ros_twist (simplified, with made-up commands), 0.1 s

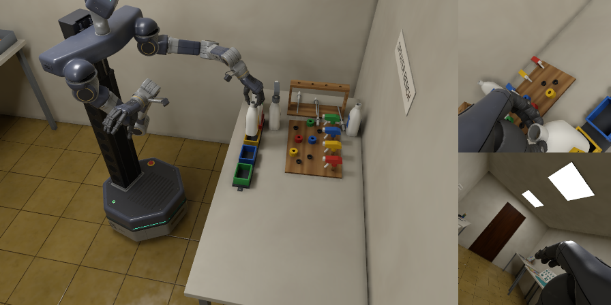R 382 -337 388, 6 -76 -65, 6 -64 76, 96, tips 15 -12 123, 21 106 124, 4 106 125, -13 107 122, -28 104 102. L 650 221 248, 0 -1 -100, -100 -9 0, 20, tips 15 -28 124, 24 -63 125, 6 -64 125, -10 -43 56, -22 -41 51. Base. Camera 1277 -1037 1331, -37 60 -71, 87 50 -3

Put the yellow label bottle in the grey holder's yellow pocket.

right_twist: {linear: {x: 0.000, y: 0.000, z: 0.000}, angular: {x: 0.00, y: 0.00, z: 0.00}}
right_gripper: {position: 0.096}
right_thumb: {thumb_x: 0.000, thumb_y: 0.000, thumb_z: 0.000}
right_index: {index_x: 0.000, index_y: 0.000, index_z: 0.000}
right_middle: {middle_x: 0.000, middle_y: 0.000, middle_z: 0.000}
right_ring: {ring_x: 0.000, ring_y: 0.000, ring_z: 0.000}
right_little: {little_x: 0.000, little_y: 0.000, little_z: 0.000}
left_twist: {linear: {x: 0.003, y: 0.000, z: -0.013}, angular: {x: 0.00, y: 0.00, z: 0.00}}
left_gripper: {position: 0.005}
left_thumb: {thumb_x: 0.000, thumb_y: 0.000, thumb_z: 0.000}
left_index: {index_x: 0.000, index_y: 0.000, index_z: 0.000}
left_middle: {middle_x: 0.000, middle_y: 0.000, middle_z: 0.000}
left_ring: {ring_x: 0.000, ring_y: 0.000, ring_z: 0.000}
left_little: {little_x: 0.000, little_y: 0.000, little_z: 0.000}
cmd_vel: {linear: {x: 0.000, y: 0.000}, angular: {z: 0.00}}
